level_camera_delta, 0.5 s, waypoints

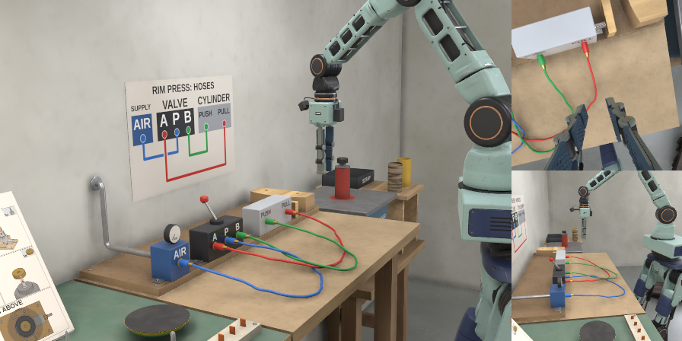R 191 304 1666, -1 100 1, 52 -1 85, 34. Base. Camera 511, 0 19 98, 100 2 0

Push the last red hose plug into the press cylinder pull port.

done
